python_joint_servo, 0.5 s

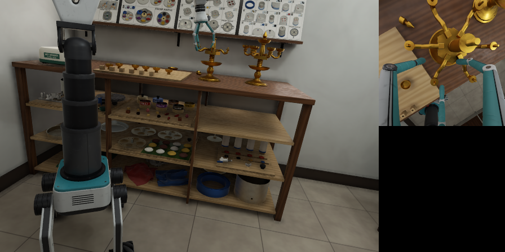R joints 56 104 -60 89 -93 87 -13, 320 -688 993, -6 -17 -98, -100 1 6, 95, tips 0 -56 199, 43 25 199, -48 27 200. Torso joints 375. Base. Camera -1089 -61 1016, 87 -37 -33, -35 -93 10
arm.servo_j([0.984, 1.814, -1.041, 1.545, -1.617, 1.522, -0.223])
arm.gripper.move(0.095)
arm.move_thumb(0.000, -0.056, 0.199)
arm.move_index(0.043, 0.025, 0.199)
arm.move_middle(-0.048, 0.027, 0.200)
torso.move(0.375)
base.move(0.000, 0.000, 0.000)

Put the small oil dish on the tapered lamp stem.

arm.servo_j([0.995, 1.816, -0.956, 1.549, -1.622, 1.620, -0.225])
arm.gripper.move(0.100)
arm.move_thumb(0.000, -0.055, 0.199)
arm.move_index(0.049, 0.029, 0.199)
arm.move_middle(-0.048, 0.028, 0.200)
